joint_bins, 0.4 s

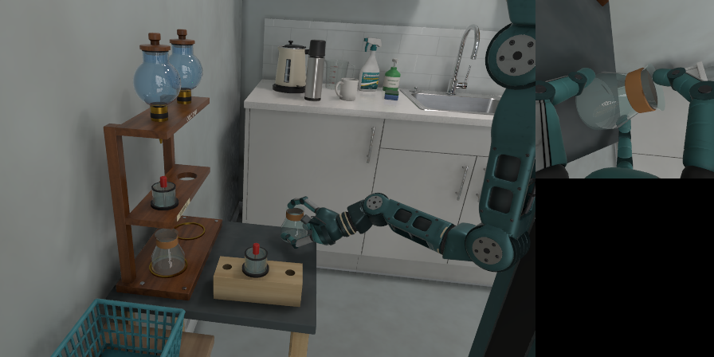R joints 48 -13 101 48 -53 16, 416 -269 51, 67 -67 -32, -50 -72 47, 80, tips 0 -49 152, 40 23 152, -43 25 152. Torso joints 607. Camera 493 678 588, 0 -92 -40, -100 -3 5

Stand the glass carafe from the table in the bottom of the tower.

128 126 147 119 117 143 112 128 128 128 128 128 128 127 127 128 128
